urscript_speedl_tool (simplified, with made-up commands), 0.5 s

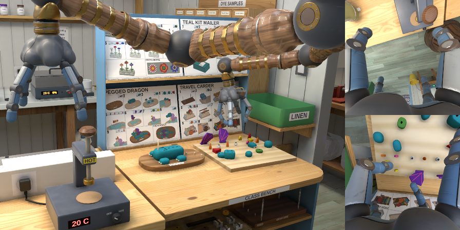R 339 499 1804, 24 96 -11, -92 26 29, 76, tips 0 -48 179, 144 0 159, 0 48 178, -145 0 159. L -300 233 910, 0 100 0, 54 0 84, 195, tips 0 110 179, 110 0 179, 0 -110 179, -110 0 179. Base. Camera 1490, 1 26 97, 100 -4 0

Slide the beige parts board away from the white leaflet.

right: speedl(in_tool([-0.045, 0.056, 0.109, 0.06, -0.10, 0.18]), a=5)
right: rq_move(156)
right: set_thumb([0.000, 0.000, 0.000])
right: set_index([0.000, 0.000, 0.000])
right: set_middle([0.000, 0.000, 0.000])
right: set_ring([0.000, 0.000, 0.000])
left: speedl(in_tool([-0.001, 0.000, 0.000, 0.00, 0.00, 0.00]), a=5)
left: rq_move(0)
left: set_thumb([0.000, 0.000, 0.000])
left: set_index([0.000, 0.000, 0.000])
left: set_middle([0.000, 0.000, 0.000])
left: set_ring([0.000, 0.000, 0.000])
set_base([0.000, 0.000, 0.000])
